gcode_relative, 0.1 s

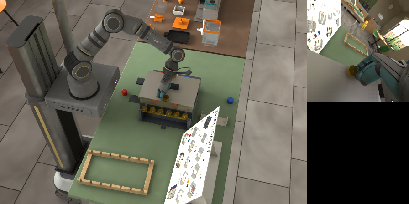R 444 48 167, -1 0 -100, -40 -92 1, 0, tips 4 37 100, 15 54 105, 3 43 102. Base. Camera 730 -1027 1458, -19 61 -77, 96 27 -3

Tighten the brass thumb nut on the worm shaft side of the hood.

G91 G1 X-3.0 Y0.9 Z-1.2 A-0.1 B0.3 C-0.3 S0.0
M100 (index) -0.2 -1.1 -0.4
M100 (middle) 0.8 -1.4 -0.2
